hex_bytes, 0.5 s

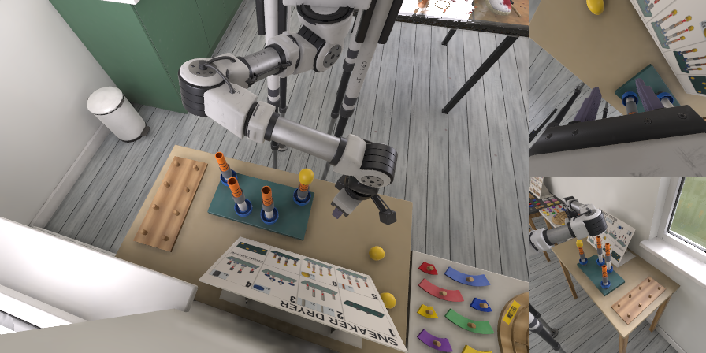R 179 624 210, -1 100 0, -71 0 -70, 62. Base. Camera 815, -5 90 43, 100 6 0

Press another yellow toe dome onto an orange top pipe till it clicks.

C58772B598087FC8AA6F6800800800
